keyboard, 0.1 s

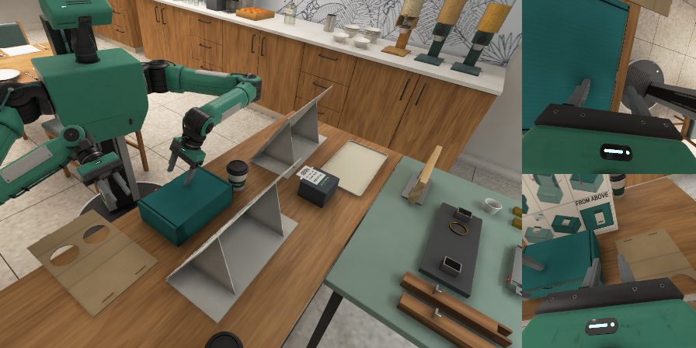R -362 606 603, 67 52 -53, -63 3 -77, 32. L -228 640 750, -35 92 -17, -80 -20 57, 70. Base. Camera 1529, 5 63 77, 100 -8 0

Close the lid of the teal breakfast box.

-
